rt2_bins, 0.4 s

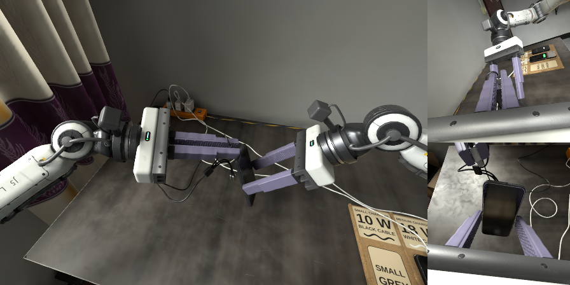R 438 -62 142, 12 69 -72, 95 -28 -11, 71. L 417 -4 250, 18 -97 -18, -96 -13 -26, 10. Base. Head 5 44. Camera 152 7 520, 72 6 -69, 9 -100 0

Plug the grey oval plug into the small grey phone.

0 135 134 134 121 72 186 133 128 128 128 128 128 128 255 128 128 128 128 128
